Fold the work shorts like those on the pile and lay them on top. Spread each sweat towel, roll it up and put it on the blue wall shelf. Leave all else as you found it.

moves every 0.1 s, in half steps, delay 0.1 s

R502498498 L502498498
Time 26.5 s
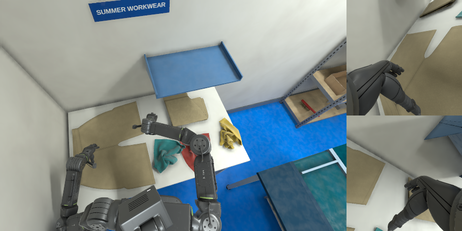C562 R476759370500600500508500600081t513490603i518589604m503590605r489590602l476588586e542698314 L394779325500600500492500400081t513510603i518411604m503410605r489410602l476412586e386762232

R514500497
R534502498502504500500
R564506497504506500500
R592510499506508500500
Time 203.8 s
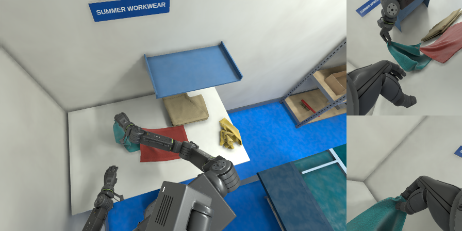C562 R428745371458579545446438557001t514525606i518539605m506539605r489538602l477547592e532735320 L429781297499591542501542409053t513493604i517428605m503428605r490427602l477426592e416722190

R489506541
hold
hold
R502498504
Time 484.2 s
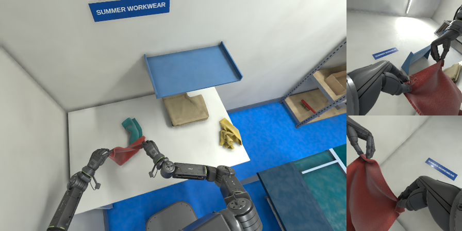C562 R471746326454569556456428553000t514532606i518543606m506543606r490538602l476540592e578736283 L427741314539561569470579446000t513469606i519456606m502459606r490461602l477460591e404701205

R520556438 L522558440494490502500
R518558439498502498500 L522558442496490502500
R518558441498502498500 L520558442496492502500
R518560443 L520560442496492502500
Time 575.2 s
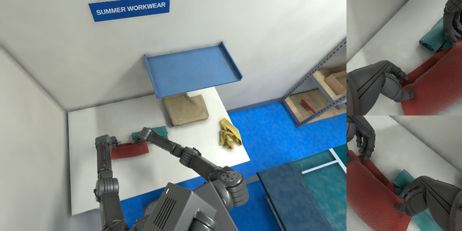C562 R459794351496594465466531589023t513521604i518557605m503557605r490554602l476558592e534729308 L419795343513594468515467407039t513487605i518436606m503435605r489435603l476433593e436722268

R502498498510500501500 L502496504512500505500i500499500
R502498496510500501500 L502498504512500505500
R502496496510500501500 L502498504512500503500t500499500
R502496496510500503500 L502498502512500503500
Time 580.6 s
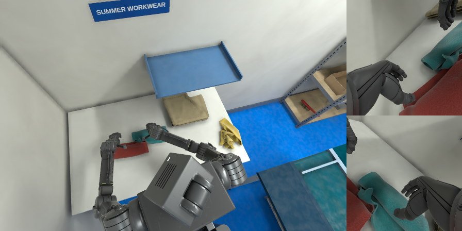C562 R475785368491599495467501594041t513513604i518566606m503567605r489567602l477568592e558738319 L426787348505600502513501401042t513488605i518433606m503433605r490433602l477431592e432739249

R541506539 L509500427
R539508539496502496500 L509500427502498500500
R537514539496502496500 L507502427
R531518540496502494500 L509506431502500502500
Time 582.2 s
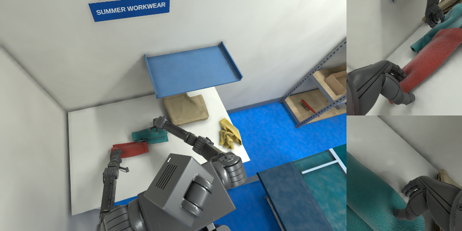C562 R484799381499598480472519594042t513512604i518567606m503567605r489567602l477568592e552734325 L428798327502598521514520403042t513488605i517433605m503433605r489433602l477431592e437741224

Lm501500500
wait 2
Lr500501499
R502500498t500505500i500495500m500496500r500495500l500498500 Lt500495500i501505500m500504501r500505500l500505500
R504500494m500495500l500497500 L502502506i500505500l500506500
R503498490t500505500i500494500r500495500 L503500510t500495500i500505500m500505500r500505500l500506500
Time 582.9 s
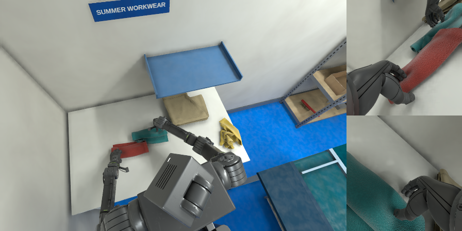C562 R484799380499598480472519594037t513514604i518563606m503564605r489563602l477566592e553734325 L428798327502598521514520403037t513485605i518435606m504435606r489435602l477435592e437741224

R505498488t500505500i500494500m500495500r500495500l500497500 L501500510t500495500i500506500m500506500r500505500l500506500
R503498488i500494500m500495500r500494500l500497500 L501500510t500495500i500506500m500505500r500505500l500506500
R503498490t500504500i500494500m500495500r500494500l500497500 L501500508t500495500i500506500m500505500r500505500l500505500
R503498492t500503500i500494499m500495500r500494500l500497500 L503500508t500495500i500506500m500505500r500505500l500505500
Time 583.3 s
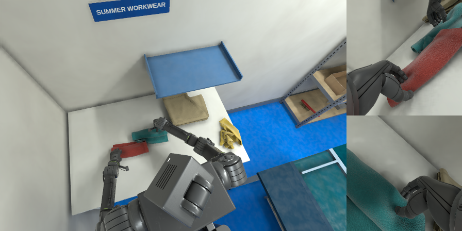C562 R485798379499598480472519594025t513519604i518556606m503558605r489557602l477563592e554735324 L428798329502598521514520403025t513479605i517442606m504442605r489441602l477443592e437741226

R503498492t500503500i500494499m500495500r500494500l500497500 L503500508t500495500i500506500m500505500r500505500l500505500
R503498492t500504500i500494500m500495500r500494500l500496500 L502500506t500495499i500506499m500505500r500505500l500505500
R503498492m500495500r500494500l500495500 L502500506t500494499i500507499m500505500r500505500l500505500
R503498492t500504500i500495500m500495500r500494500l500495500 L502502504t500494500m500505501r500505500l500505500
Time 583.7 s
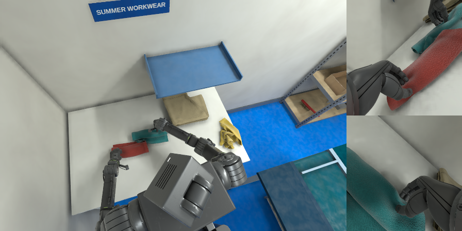C562 R485798378499598480472519594016t513523604i518550606m503552605r489549603l477558592e555735324 L428798330502598521514520403014t513474605i517448605m503447605r489447602l476449592e437741227

Rt500505500i500494500m500495500r500494500l500494500 Li501505500m500505500r500505500l500505500
Rt500505500i500494500m500494500r500494500l500494500 L502502500t500494500i501505500m500505500r500505500l501505500
Rt500506500i500493499m500494499r500494499l500493500 Lt500492499i500506500m500506499r500506500l501505500
Rt500507500i499492498m500493499r501494499l501493499 Lt500491499i500507500m500506500r500506500l500505500
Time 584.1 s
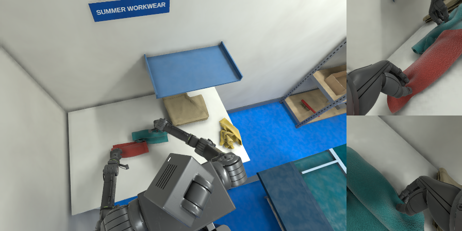C562 R485798377499598480472519594010t513524605i518545606m503548606r489542603l476551592e555735323 L428798331502598521514520403008t513473606i518452606m503452606r489452603l477455592e436741227

Rt500503499m501492499l501493499 Lt500496499i500508499m500506500r500506499l500505500
Rm501494499l500494500 Li500505499m500507499r500507499
Rt500505499i500497499l500495500 Lt500492498i499505498m500503498r501507499
Rt500513497i500496498m500498498r500499500l500496500 Lt501485496i499507498m500503498
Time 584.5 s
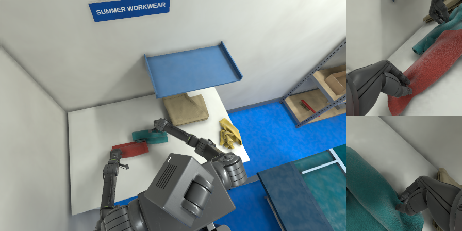C562 R485798377499598480472519594006t513523605i518541605m504543606r490539602l476543592e555735323 L428797331502598521514520403006t512474606i518456606m503455606r489459603l477460592e436741227

Rt501519495i499493497m500497497 Lt502479494i499509497m500504498
Rt501522493i499491496m500496497 Lt502476492i499511496m501505498
hold
hold
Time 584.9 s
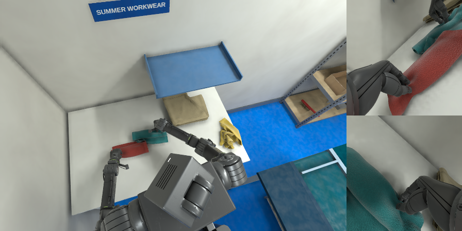C562 R485798377499598480472519594003t513526605i519540605m503542605r490539602l477540592e555735323 L428797331502598521514520403003t513471606i518455606m504456606r489460603l477460592e436741227

Rt501521493m501495498 Lt502478492
R502496498504500502500 L500502500494500498500
R502492496508500503500 L500498500490500499500
R503486492516500505500e526508492 L500494502486500497500
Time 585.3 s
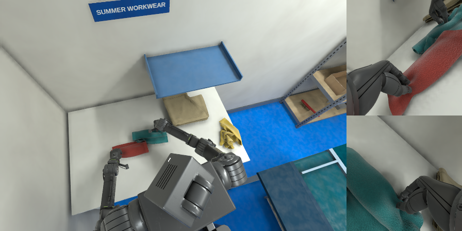C562 R486797377498598482472517594002t514527605i519541605m504543605r490539602l477540592e556736323 L428797331502598519514518403003t513471606i518455606m504456606r490460603l477460592e436741228

R503482488523500506500 L500490504482500497500
R505480484525500508500 L499486508480500497500
R507480479527500508500 L499484510478500498500m500505498
R506480477527500508500 L499484512478500498500
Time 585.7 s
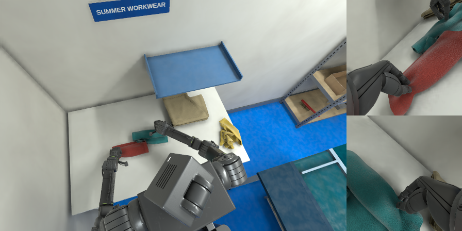C562 R486795375495600495472503596002t514528605i519541605m504543605r490539602l477540592e562738320 L427795332504600508515507401002t513471606i518456606m504457605r490462602l477460592e434741232

R508482475529500508500 L497484514480500495500
R508482471529502508500 L497482516480500495500
R510484467529504508500 L495482518480502495500
R509486463527504506500 L496482524480502495500
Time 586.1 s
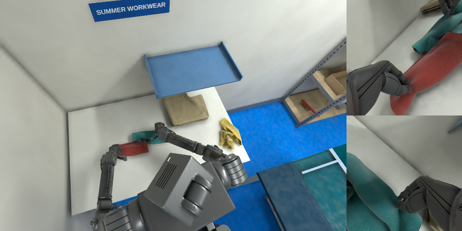C562 R487792371490599511473487595002t514528605i519542605m504543606r490538602l477540592e567741314 L427793334506600496514495401001t512471606i518456606m504457606r490462602l477460592e432740239

R511488461527504506500 L494482530480504495500
R511492457527506506500 L493484537480504495500
R513496457528506504500 L491488541480506497500
R513498453528508504500 L491492545480506497500
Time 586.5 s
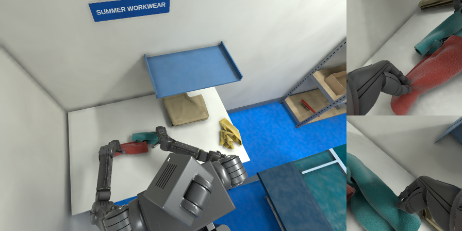C562 R489790365488596526476471593002t514528605i520542605m504543606r490538602l477540592e571744306 L426791340509598484512483402001t512471606i518456606m504457606r490462602l477460592e430738249

R513502451526510504500e509512455 L489496547482506497500
R510506447526510504500 L492500551484506497500
R508510447526510504500 L491504549488508499500t502478492
R507514453522510502500 L495508542492506501500
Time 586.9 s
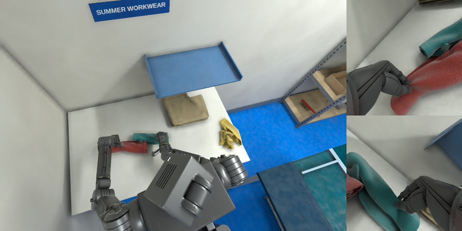C562 R490791358488590541482457588001t514529605i520542606m504543606r490538602l477540592e572746298 L424791348510596474508473404001t512471606i518456606m504457605r490462602l477460592e430734263

R505514462516508503500 L496510530494504500500
R504510474510506501500 L499506518
L501502508
hold
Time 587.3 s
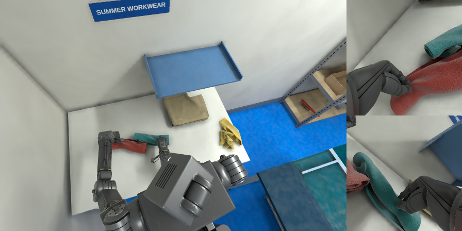C562 R491792353489587548486450586001t514529605i520542606m504544606r490538602l477540592e571747294 L423792352509595471506471405001t513471606i518456606m504457605r490462602l477460592e431732269

hold
hold
R502504498496500500500 L500504502
R502508496492502499500 L500508504
R502512494490502499500 L502512506
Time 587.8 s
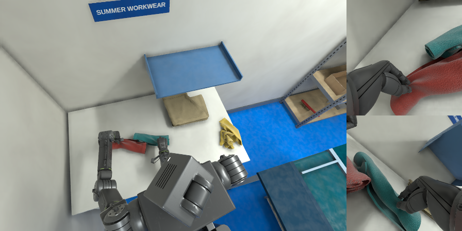C562 R491793353489588547486452586001t514529605i520542606m504544606r490538602l477540592e571747293 L423793352509595471506471405001t513471606i518456606m504457605r490462602l477460592e431732270

R502512494490502499500 L502512506
R502508496
L502504502
R502502498498500500500
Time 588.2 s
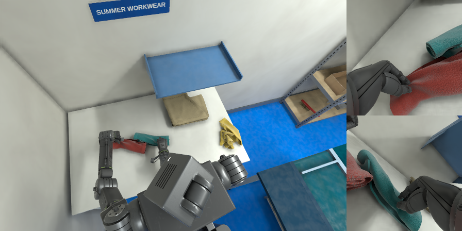C562 R491795352490590543487456589001t514529605i520542606m504544606r490538602l477540592e570747293 L423795353509595471506471405001t513471606i518456606m504457605r490462602l477460592e432731271

hold
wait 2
R502502494496502500500t500514495i498494497m499498498r499504501l499503501 L502500504502502502500t501483494i499507497m500500499r499496501l499497501
R501502488492502499500t499496500i500511502m499514501r498515503l496514503 L501502508506502502500t500502500i500490502m499485502r498484503l496486503
R501502486490502499500t499476501i500529502m499529501r497535501l498534500 L501504510508502501500t500524500i500471501m499471501r498464502l497469501
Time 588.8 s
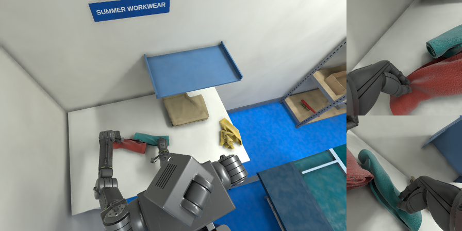C562 R491795351490591541487458590004t513529605i519545606m503547606r489544604l475545593e570747293 L423795354508596472506472404004t512471606i518455606m504453606r489457603l475455593e432731272

R501502488488502499500t499468500i499534500m500531500r499533500l501534497 L501504510508500501500t500531499i500461499m500470500r499467500l501467498
R501500490488502499500i498526498m501520499r501522498l503523496 L503504508508500501500t501532497i500471497m500481499r501479498l503477496
R501500490488502499500i498513497m501512498r503512498l502511496 L503504508508500501500t501523495m500487498r502489498
R501498490488502499500r502507498l502505498 L503502508508502501500t501510498i500496498m500493499r502493498l502493497
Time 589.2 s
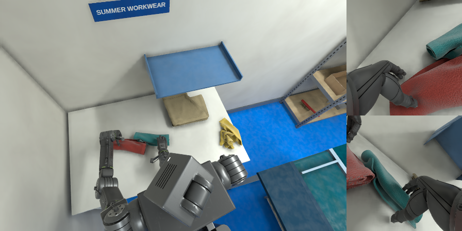C562 R491796349491593535488464593066t512499605i518579606m503577606r488577603l475579591e570747292 L423796356508597477505476403071t513505604i518421606m503423606r489424603l476423591e433732272

R501498488488502499500 L501500508508502501500t500499500r501495499
R501498488488500499500i500501500 L501498508508502501500t500494502
R501500488488500499500 L501498508508500501500
R503498490490502497500 L501498508508500501500
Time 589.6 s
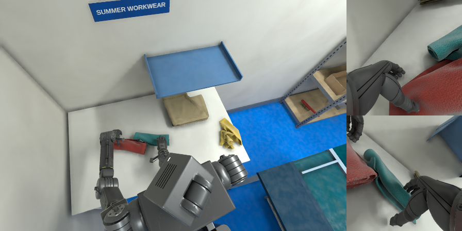C562 R491796347492596528488471595071t512497605i518581605m504581605r489581602l477581589e570747291 L423796358507598481505481402072t513504604i518419606m503419605r490419602l477420590e433732272

R503498490490502497500 L503498508508500501500t500498500
R501498492488502499500 L503498508508502501500
R502496494488502499500 L502496506508502501500
R502488496490502501500 L502490500508502501500
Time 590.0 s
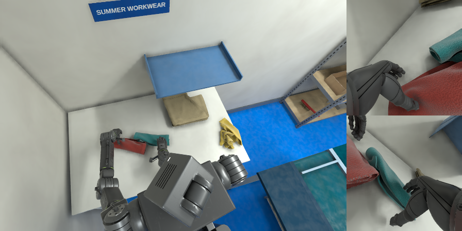C562 R491796346494597522489477597071t512497605i518581605m504581605r489581602l477581589e569747291 L423796359506599485504485401071t513502604i518419606m503419605r490419602l477420590e433732271

R500478500492504501500 L502482496510502501500
R500466502492506503500 L503470488514506501500
R498456506492508503500 L507460481518508501500
R491452513490508505500e487498515 L512458475520508499500
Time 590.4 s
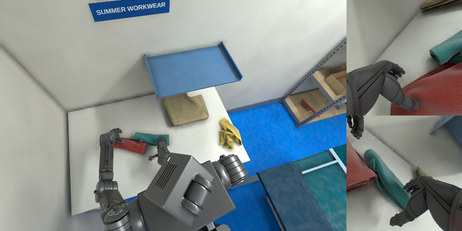C562 R491791346493598517492482598071t512497605i518581605m504581605r489581602l477581589e569747291 L423792358505600492502492400070t513502604i518419606m503419605r490419602l477420590e432734266

R483456521490508507500 L518458471522510498500
R476464530490508507500 L528462468522510498500
R472472534492508507500 L534466467520510499500
R474480530494506504500 L532474470516508499500
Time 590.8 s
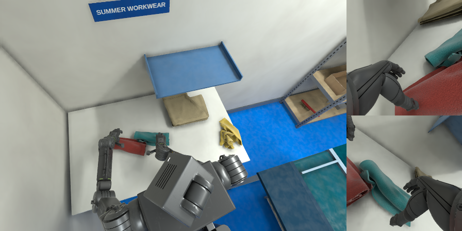C562 R487785350491599512497487599071t512497605i518581605m504581605r489581602l477581589e564747295 L427786354505600505496505400070t513502604i518419606m503419605r490419602l477420590e430737255

R478486524494504504500 L528480474512506499500
R487492515
L511494491
L506496498502500500500
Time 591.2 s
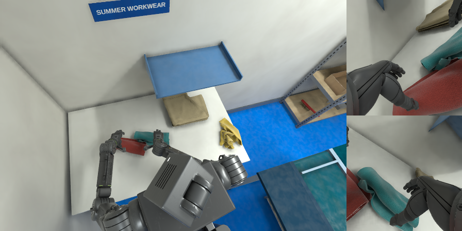C562 R484783354489599510499490599071t512497605i518581605m504581605r489581602l477581589e560746297 L430783351506599510494510401070t513502604i518419606m503419605r490419602l477420590e430738250

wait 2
L502500498
Lt499501500i500499500r500501500
Lt499504500i501496500m501497500r500515498l500505502
Lt500506499i502493499m501494500r501539484l502527500
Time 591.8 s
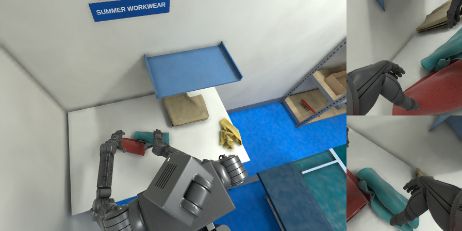C562 R484783354489599510499490599071t512497605i518581605m504581605r489581602l477581589e560746297 L430783351506599510494511401073t512504604i518417606m504418605r490423602l477421590e431738249

Lt500507499i502494499m502493500r502544463l505546483
Li501496499m501494500r501528459l504539463
Lr501508473l501517463
Lr501501490
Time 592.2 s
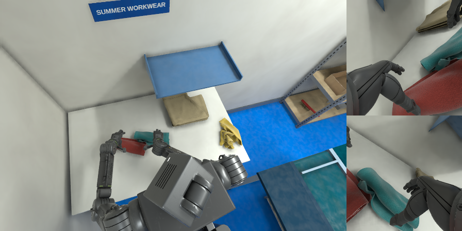C562 R484783354489599510499490599071t512497605i518581605m504581605r489581602l477581589e560746297 L430783351506599510494510401081t512510603i520411604m505411606r491466560l482469559e431738249

Ll501499492
Lr500500497l501500497
Ri500501500r500499500
Rt500497500i501504500m500503500r500485498l500494502 Lr500500498
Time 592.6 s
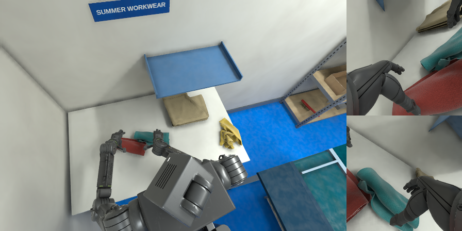C562 R484783354489599510499490599071t512497605i518581605m504581605r489581602l477581589e560746297 L430783351506599510494510401081t512511603i520411604m505410606r492466556l482467551e431738249

Rt500494499i502506499m501506500r501461485l503472501
Rt500493499i502506499m502508500r502456464l506454484
Rr502472459l505461463
Rr501491470l503482462
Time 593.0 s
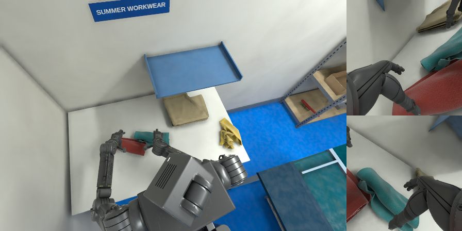C562 R484783354489599510499490599081t512490603i520589604m505589605r491534569l482535574e560746297 L430783351506599510494510401081t512511603i520411604m505410606r492466556l482467550e431738249

Rm500501500
Rl500500494
Rl500500498
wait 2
R496500506500502500500l500500499 L506500494500504498500
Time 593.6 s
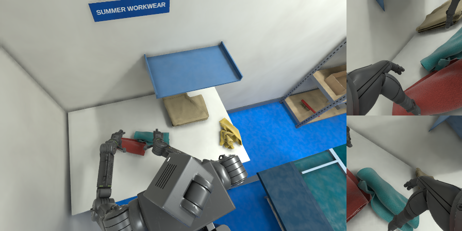C562 R484783354489599510499490599081t512490603i520589604m505589605r491534556l482533551e560746297 L430783351506599510494510401081t512511603i520411604m505410606r492466556l482467550e431738249

R491502515498504500500 L511504489498506496500
R482506525496506502500 L519512481496510494500
R476512534494506504500 L524520476493514490500
R473520536492508505500 L524528476491518491500
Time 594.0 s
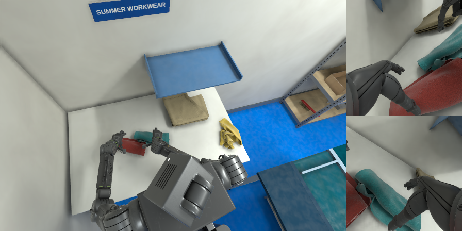C562 R482784357489599508502492600081t512490603i520589604m505589605r491534556l482532550e556746299 L433785348509599508489509401081t512511603i520411604m505410606r492466556l482467550e430738248

R476528534490508505500 L521534480491516489500
R484536525492508505500 L515538487493512492500
R491544515 L509544489
R496550506 L506546494
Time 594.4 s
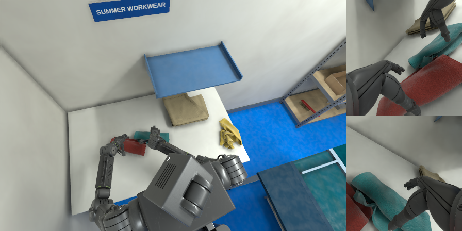C562 R478790362487599504506496600081t512490603i520589604m505589605r491534556l482532550e551745301 L436792346514599503482505402081t512511603i520411604m505410606r492466556l482467550e430738249

R498552502 L504546496
R500544500e495498508 L504538498
R502534500e497498508 L502530498
R502520500 L502518498
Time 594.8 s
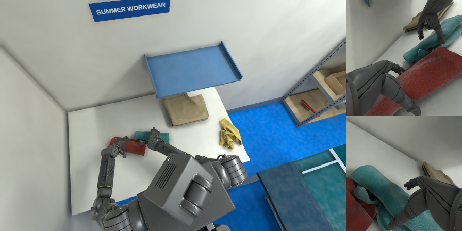C562 R477798362486599504506496600081t512490603i520589604m505589605r491534556l482532550e549744302 L436799345515599502482505402081t512511603i520411604m505410606r492466556l482467550e431739250

hold
hold
hold
hold
hold
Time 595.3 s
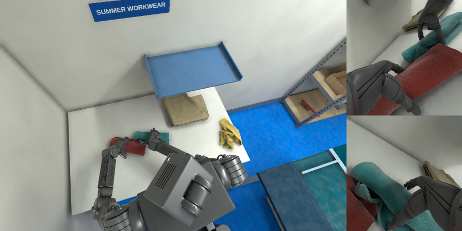C562 R477799362486599504506496600081t512490603i520589604m505589605r491534556l482532550e549744302 L436800345515599503482505402081t512511603i520411604m505410606r492466556l482467550e432739250

R502500498t500505501i500491501m500495500 Lt500495501i500505501m500506500
R502502498t500511501i500485501m500489500 L502500498t500489501i500511501m500511500
Rt500511501i500486501m500488500 Lt500489501i500513501m500511500
R502502498t500512500i500495500m500488500 L502500496t500488500i500512500m500511500
Rt500505500i500496500m500495500 Lt500497500i500501500m500501500
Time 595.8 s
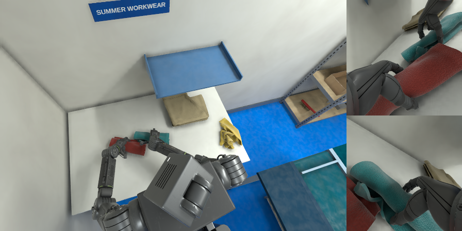C562 R477800362486599504506496600061t512501605i520574606m505577605r491534556l482532550e549744302 L436800345515599503482505402062t513498605i520425606m505422606r492466556l482467550e432739250

Rt500505500m500495500 Lt500490500i500503500m500505499r500500498l500500498
Rt500504500i500499500m500498500 Lt501484499i500507500m500508499
Rt501511500i500497500m500495499r500500498l501501498 Lt501484499i500509500m500509499r500500497l501500498
Rt501516499i500493500m500493499l501500498 Lt501486498i500509499m500509499l501500498
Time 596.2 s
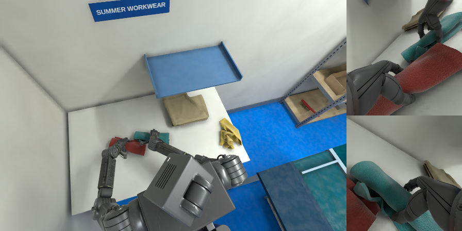C562 R477800362486599504506497600053t513506604i520572605m505572605r491534555l482533550e549744302 L436800345515599503482505402041t513484604i520431606m505430605r492467554l482467549e431739250

Rt501517499i500492500m500492499r500500497l501500498 Lt500493499i500507499m500508499r500500498
Rt500511499i500493500m500493500l501500498 Lt500497500m500506500r500500498l500500498
Ri500495499m500495500r500500498 Lt499500500i500503500r500500498l500500498
Rt500502500i500496499m500496500r500500498l500500498 Lt500501500
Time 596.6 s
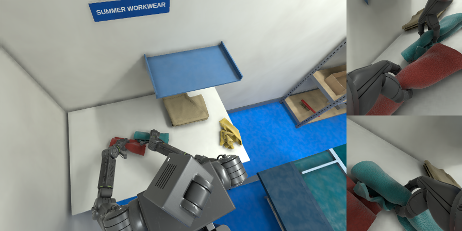C562 R477800362486599504506497600031t513520604i520563605m505564605r492534552l483533547e549744302 L436800345515599503482505402029t513479604i520438605m505437604r492467551l482467546e431739250

Rt500501500m500497500r500500498l500500498 Lt500501500r500499499l500499499
Rt500499500i500498500r500501498 Lt500501500l500499500
Rr500501499l500501500 Lt500501501r499499501l500499501
Rr500501501 Lt500502501m500501501r499500502l500500502
Rt500499500r500500502l500500502
Lr500500502l500501502
Rr500500502 Lt500499500
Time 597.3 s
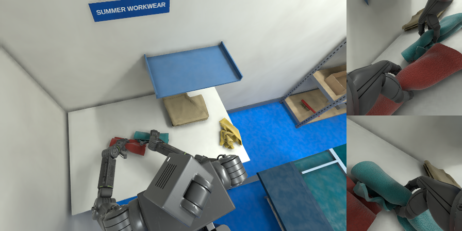C562 R477800362486599504506496600030t513518604i520561605m505562605r492534553l482533547e549744302 L436800345515599503482505402031t513482605i520439605m505438605r491466553l482467548e431739250

Rl500500501
R502496498i500500501 L502496498r500500501
R502490498502500500500l500500501 L502490498
R502480498504500500500r500499501 L502480498502498500500
R502470498506500500500 L502468498
R502462500508500499500i500499499 L504460498l501500501
